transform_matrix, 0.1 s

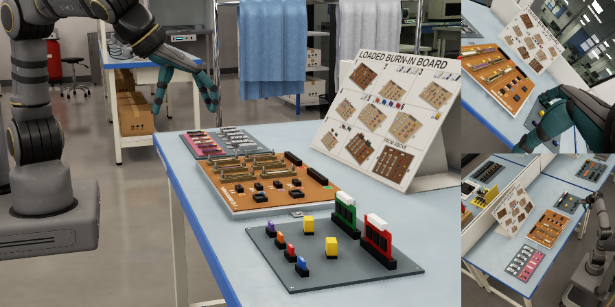R 356 -277 1015, 0 0 -100, 100 0 0, 81, tips 13 -10 103, 18 89 104, 3 90 105. Base. Camera 242 -1219 1185, 20 94 -26, 98 -21 -3
matrix: 0.000 1.000 0.001 0.356 1.000 0.000 0.000 -0.277 0.000 0.001 -1.000 1.015; gripper: 0.081; thumb: 0.013 -0.010 0.103; index: 0.018 0.089 0.104; middle: 0.003 0.090 0.105
base: 0.000 0.000 0.000

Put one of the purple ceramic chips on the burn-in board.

matrix: 0.000 1.000 0.000 0.357 1.000 0.000 0.000 -0.277 0.000 0.000 -1.000 1.015
base: 0.044 0.003 0.024
